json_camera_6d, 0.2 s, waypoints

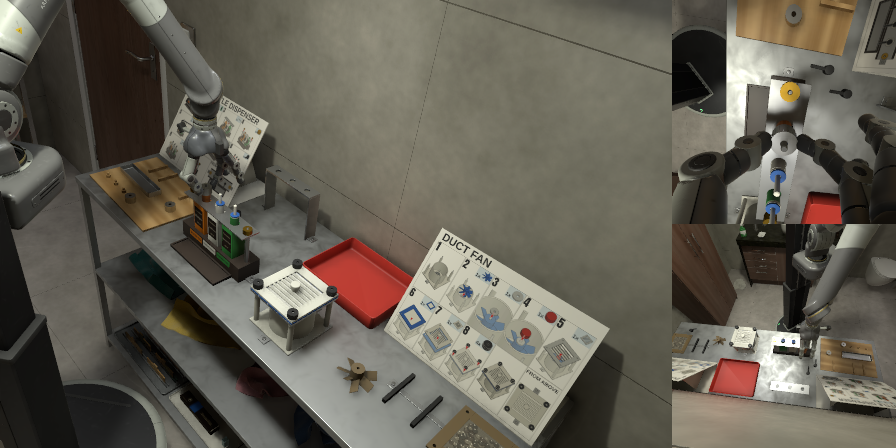R -354 -107 1440, -13 81 57, 64 -38 67, 26, tips 0 -26 175, 30 94 176, 0 23 177, -30 97 176. Base. Camera 978, 13 -81 -57
{"arm": {"position": [-0.354, -0.107, 1.440], "rotation": [-0.759, -0.453, 0.468, 0.639, -0.377, 0.671], "gripper": 0.026, "thumb": [0.000, -0.026, 0.175], "index": [0.030, 0.094, 0.176], "middle": [0.000, 0.023, 0.177], "ring": [-0.030, 0.097, 0.176]}, "base": [0.000, 0.000, 0.000]}

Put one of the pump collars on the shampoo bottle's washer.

{"arm": {"position": [-0.355, -0.103, 1.443], "rotation": [-0.755, -0.457, 0.469, 0.641, -0.367, 0.674], "gripper": 0.012, "thumb": [0.000, -0.012, 0.171], "index": [0.030, 0.095, 0.176], "middle": [0.000, 0.002, 0.169], "ring": [-0.030, 0.097, 0.176]}, "base": [0.000, 0.000, 0.000]}
